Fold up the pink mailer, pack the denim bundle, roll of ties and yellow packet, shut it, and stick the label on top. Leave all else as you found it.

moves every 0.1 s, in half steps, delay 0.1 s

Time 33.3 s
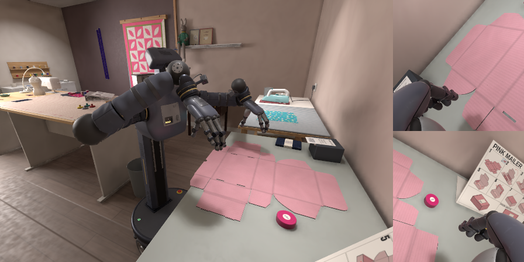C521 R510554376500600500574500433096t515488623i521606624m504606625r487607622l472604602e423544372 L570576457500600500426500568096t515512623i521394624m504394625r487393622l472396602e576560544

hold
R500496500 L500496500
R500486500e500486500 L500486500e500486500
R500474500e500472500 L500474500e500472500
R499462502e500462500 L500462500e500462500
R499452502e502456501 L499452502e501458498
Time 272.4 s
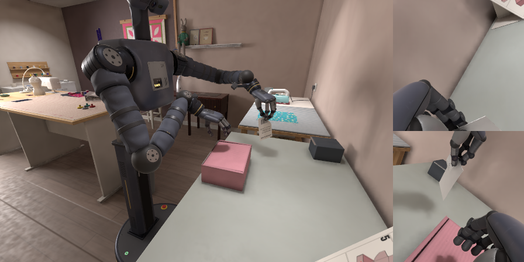C521 R526575439526596507595476480049t515515624i521579625m504579626r488579621l472582609e461570373 L581560448518597487451520585000t515459623i521449625m504447624r487453621l472450610e537523552

L503502499
L505502498
L503502499
L500502500
L500502500
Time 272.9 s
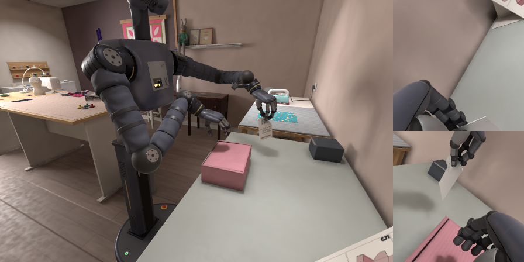C521 R526575439525596507595476480049t515515624i521579625m504579626r488579621l472582609e461570373 L582561448518597487451520585000t515459623i521449625m503447624r487453621l472450610e537523552

hold
hold
B500500501
B500500504
B500500511
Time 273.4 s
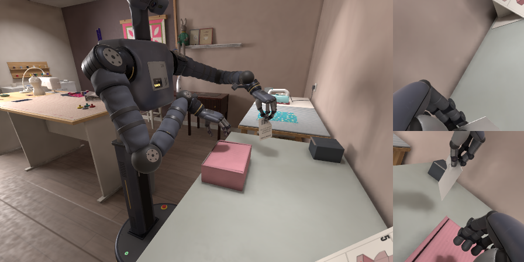C521 R526575439525596507595476481049t515515624i521579625m504579626r488579621l472582609e461570373 L582561448518597487450520584000t515459623i521449625m503447624r487453621l472450610e537523552

B500500519
B500500527
B500500534
R499500502 L499498502 B500500541
L499498504 B500500547
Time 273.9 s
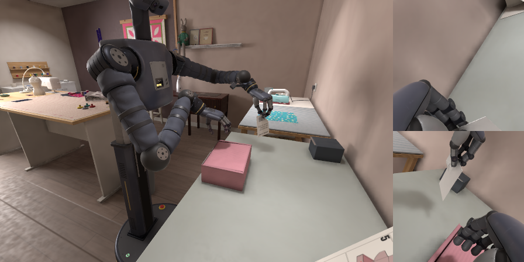C521 R528575449525596510597476491049t515515624i521579625m504579626r488579621l472582609e470570376 L583561464520597490442520579000t515459623i521449625m503447624r487453621l472450610e527523562

R499500502 B500500553
B500500559
B500500564
B500500569
L499500502t500491496m501505497 B500500573
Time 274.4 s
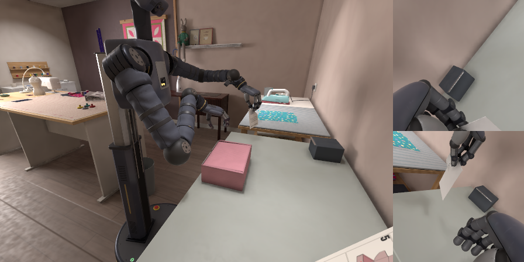C521 R529575468522596515597476510049t515515624i521579625m504579626r488579621l472582609e484570384 L579561494521597494427520566000t515459623i521449625m503447624r487453621l472450610e508523577

B500500577
R499498502 B500500580
B500500582
B500500584
R498500499 B500500586
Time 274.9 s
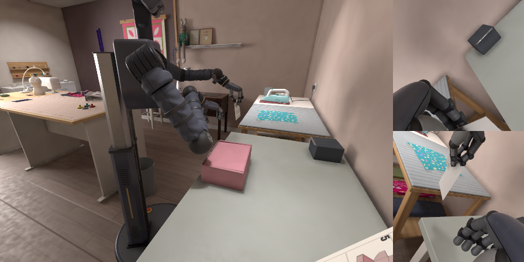C521 R523575495517596520590476537049t515515624i521579625m504579626r488579621l472582609e504570402 L563561534522597500412520542000t515459623i521449625m504448624r487453621l472450610e472523593

L498500499502498501500 B500500586
B500500586
L501498498500500500500 B500500585
B500500584
L500500500 B500500581
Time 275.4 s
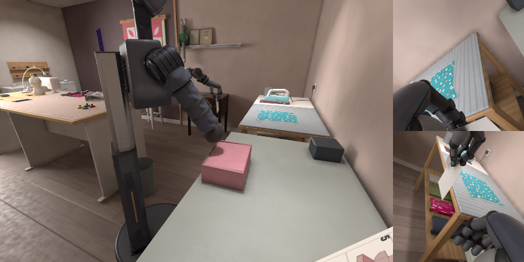C521 R507575521510596525573476564049t515515624i521579625m504579626r488579621l472582609e519570427 L534561571521598507403520512000t515459623i521449625m504448624r487453621l472450610e429523599

B500500579
B500500575
B500500571
B500500566
R503500499 B500500561
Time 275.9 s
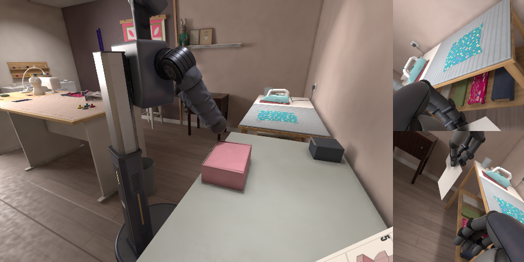C521 R488575539502596526553476581049t515515624i521579625m504579626r488579621l472582609e525570452 L499561595518598513403520484000t515459623i521449625m504448624r487453621l472450610e390523592

B500500556
L503498499 B500500550
B500500543
L503500499 B500500536
B500500529
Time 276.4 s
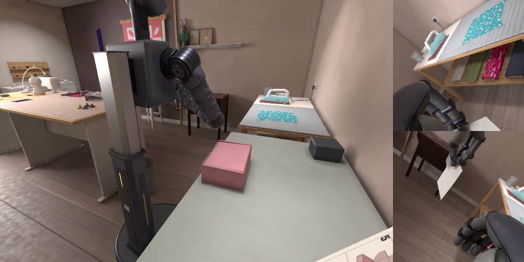C521 R472575548498596526537476590049t515515624i521579625m504579626r488579621l472582609e525570470 L473561605515598516408520467000t515459623i521449625m504448624r487453621l472450610e365523580

B500500522
R503500499 L503500499 B500500514
B500500507
L503498499 B497500502
L503498499 B490500500
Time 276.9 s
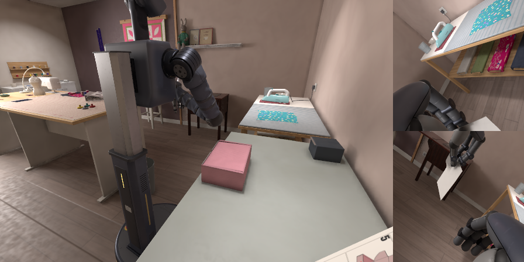C521 R467575550496596526531476592049t515515624i521579625m504579626r488579621l472582609e525570477 L465561606514598517410520461000t515459623i521449625m504448624r487453621l472450610e357523575

B480500499
B470500500
B460500500
B452500500
B446500500
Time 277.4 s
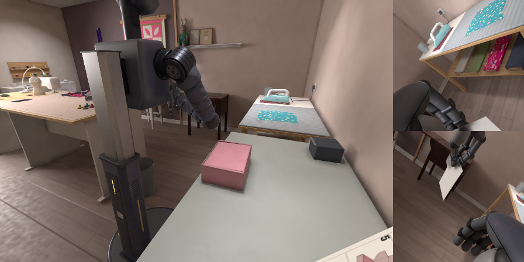C521 R460575538496596526531477592049t515515624i521579625m504579626r488579621l472582609e518570467 L458561594514598517410520461000t515459623i521449625m504448624r487453621l472450610e351523565

B441500500
B436500500
R499498497 B432500500
B430500501
B429500501
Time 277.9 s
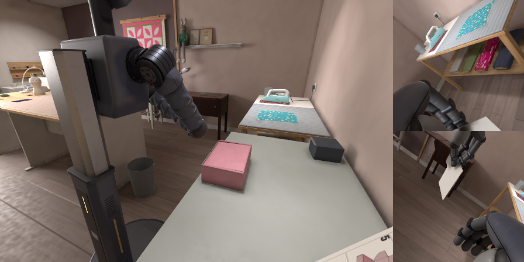C521 R442575509496596526531476592049t515515624i521579625m504579626r488579621l472582609e502570439 L440561566514598517410520461000t515459623i521449625m504448624r487453621l472450610e334523537

B430500501
B433500500
B437500500
B442500500
B448500501
